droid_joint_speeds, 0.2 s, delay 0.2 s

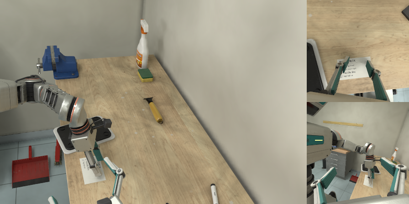R joints 46 24 -18 109 -90 96 -90, 449 -52 1149, -28 96 -7, 89 29 35, 144. L joints 69 42 -61 121 108 -124 -84, 533 196 914, 29 -8 -95, -26 -96 0, 61. Torso joints 254. Camera 417 -552 1753, 30 75 -58, 95 -31 9

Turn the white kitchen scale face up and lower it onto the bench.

[0.02, -0.01, 0.00, 0.00, 0.00, 0.00, 0.02, 0.00, -0.29, 0.20, 0.39, 0.03, 0.15, 0.09, -0.99, 0.42, -0.004]
